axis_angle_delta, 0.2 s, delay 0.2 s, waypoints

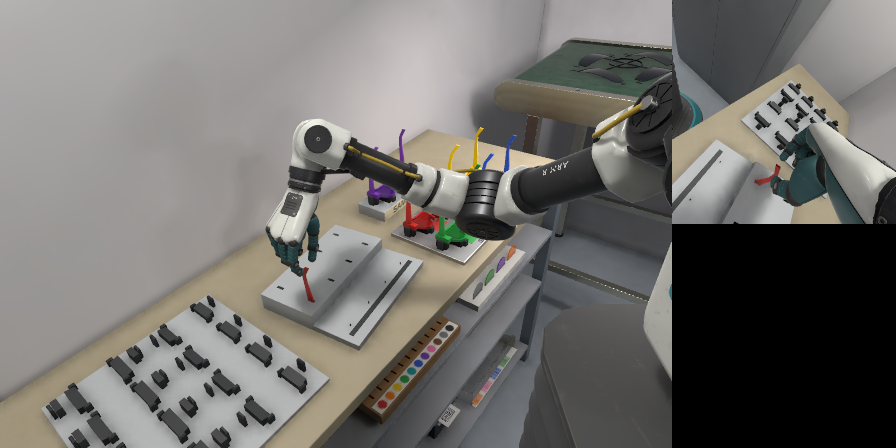R 482 -371 149, -4 -6 -100, 46 89 -7, 14, tips 15 26 124, 15 67 125, 6 43 74, -10 40 66, -22 39 60. Base. Camera 317 296 697, 12 -82 -56, -99 -9 -9

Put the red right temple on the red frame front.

position: 0.8 -1.1 -4.4; rotation: -0.80 -0.60 0.05 0.3; gripper: 1.4; thumb: 0.0 -0.1 0.0; index: -0.1 0.0 -0.1; middle: 0.0 0.0 0.0; ring: 0.0 0.0 0.0; little: 0.0 0.0 0.0
base: 0.0 0.0 0.0
